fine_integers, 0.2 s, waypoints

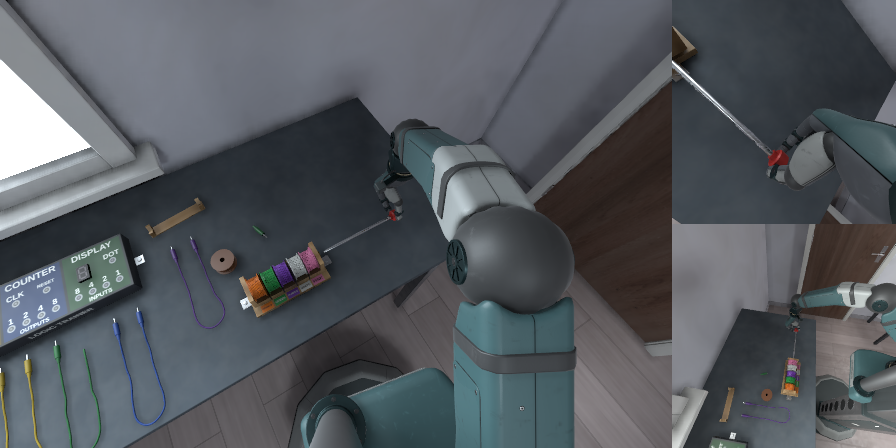R 218 545 52, 14 -56 -82, -17 80 -58, 11, tips 16 28 124, 16 63 126, 7 45 63. Base. Head 72 63. Camera -40 233 735, 14 43 -89, 95 -32 0
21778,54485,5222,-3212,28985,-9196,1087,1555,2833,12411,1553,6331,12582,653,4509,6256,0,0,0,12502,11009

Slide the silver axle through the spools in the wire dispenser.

20968,54290,5379,-3148,28998,-8824,0,1898,6327,10910,2234,2764,10828,650,4512,6249,0,0,0,12489,11006
